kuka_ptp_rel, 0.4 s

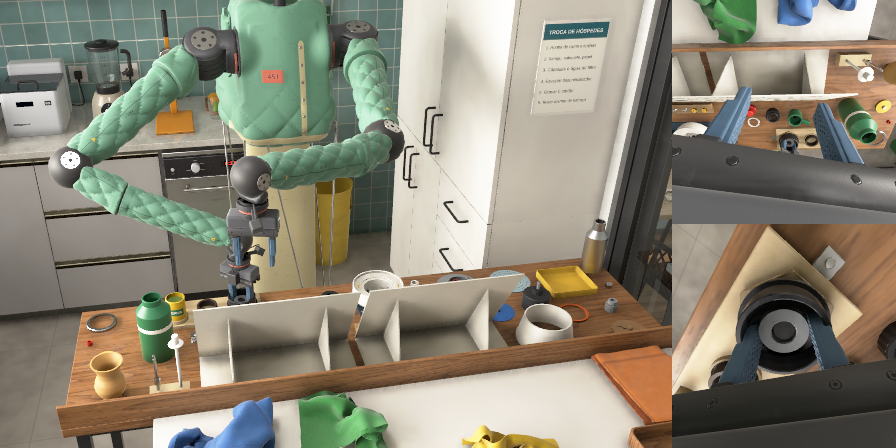R joints 55 52 -103 118 49 -67 -62, 498 -216 842, 0 0 -100, 64 77 0, 48. L joints 76 -3 -67 57 65 -101 40, 919 -211 1232, 0 0 -100, -27 -96 0, 64. Torso joints 935. Base. Camera 2303 -352 2081, -85 20 -48, 23 97 1

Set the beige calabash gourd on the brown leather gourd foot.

R: PTP_REL {A1 2.24, A2 1.70, A3 1.25, A4 3.80, A5 2.31, A6 -2.84, A7 0.02}
L: PTP_REL {A1 -0.02, A2 0.05, A3 0.01, A4 0.11, A5 0.00, A6 -0.01, A7 0.05}
